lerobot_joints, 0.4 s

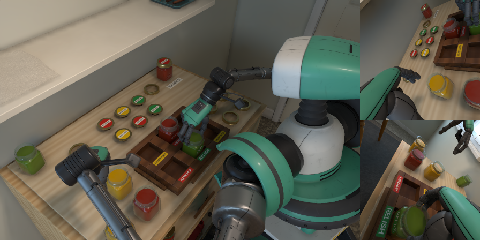R joints 94 18 -75 112 85 -67 -6, 376 139 116, 3 2 -100, -10 100 2, 57, tips 15 10 125, 24 82 125, 6 82 125, -10 43 56, -22 42 51. L joints 99 130 -68 120 123 -70 -34, 326 476 192, 0 0 -100, -91 42 0, 96, tips 15 12 123, 24 -105 124, 6 -106 125, -10 -40 66, -22 -39 60. Torso joints 135. Base. Camera -123 566 812, 59 -43 -69, -56 -83 4
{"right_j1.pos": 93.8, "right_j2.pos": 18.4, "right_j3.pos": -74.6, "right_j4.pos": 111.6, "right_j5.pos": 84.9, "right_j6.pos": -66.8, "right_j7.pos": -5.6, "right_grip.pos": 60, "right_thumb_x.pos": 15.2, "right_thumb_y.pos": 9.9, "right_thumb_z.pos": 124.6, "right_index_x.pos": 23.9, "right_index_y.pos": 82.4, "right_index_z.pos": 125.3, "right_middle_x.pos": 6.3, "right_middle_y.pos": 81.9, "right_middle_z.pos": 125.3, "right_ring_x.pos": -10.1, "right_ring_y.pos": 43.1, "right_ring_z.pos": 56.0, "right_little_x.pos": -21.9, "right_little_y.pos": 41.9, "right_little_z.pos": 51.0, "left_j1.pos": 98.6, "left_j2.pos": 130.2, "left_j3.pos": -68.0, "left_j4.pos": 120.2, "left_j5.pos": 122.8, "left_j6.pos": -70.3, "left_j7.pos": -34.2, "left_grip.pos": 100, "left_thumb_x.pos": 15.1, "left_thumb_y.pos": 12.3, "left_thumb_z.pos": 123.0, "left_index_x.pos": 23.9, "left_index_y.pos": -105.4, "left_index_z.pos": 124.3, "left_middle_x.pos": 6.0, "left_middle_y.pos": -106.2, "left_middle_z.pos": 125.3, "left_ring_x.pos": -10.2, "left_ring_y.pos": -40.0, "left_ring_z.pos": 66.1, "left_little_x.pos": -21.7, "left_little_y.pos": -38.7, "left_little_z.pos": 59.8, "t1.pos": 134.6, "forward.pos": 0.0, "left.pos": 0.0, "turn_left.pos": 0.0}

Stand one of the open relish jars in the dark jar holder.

{"right_j1.pos": 93.9, "right_j2.pos": 18.5, "right_j3.pos": -74.4, "right_j4.pos": 111.8, "right_j5.pos": 85.0, "right_j6.pos": -66.8, "right_j7.pos": -5.5, "right_grip.pos": 64, "right_thumb_x.pos": 15.1, "right_thumb_y.pos": 7.2, "right_thumb_z.pos": 124.4, "right_index_x.pos": 24.1, "right_index_y.pos": 85.1, "right_index_z.pos": 125.6, "right_middle_x.pos": 6.3, "right_middle_y.pos": 84.4, "right_middle_z.pos": 125.4, "right_ring_x.pos": -10.2, "right_ring_y.pos": 43.4, "right_ring_z.pos": 55.7, "right_little_x.pos": -21.5, "right_little_y.pos": 42.0, "right_little_z.pos": 51.2, "left_j1.pos": 95.7, "left_j2.pos": 127.6, "left_j3.pos": -67.0, "left_j4.pos": 119.2, "left_j5.pos": 117.2, "left_j6.pos": -64.2, "left_j7.pos": -27.3, "left_grip.pos": 100, "left_thumb_x.pos": 15.0, "left_thumb_y.pos": 12.0, "left_thumb_z.pos": 123.1, "left_index_x.pos": 23.5, "left_index_y.pos": -105.5, "left_index_z.pos": 124.3, "left_middle_x.pos": 5.5, "left_middle_y.pos": -106.2, "left_middle_z.pos": 125.3, "left_ring_x.pos": -10.3, "left_ring_y.pos": -40.1, "left_ring_z.pos": 66.1, "left_little_x.pos": -21.1, "left_little_y.pos": -38.7, "left_little_z.pos": 60.2, "t1.pos": 134.6, "forward.pos": -0.1, "left.pos": -0.1, "turn_left.pos": 0.0}
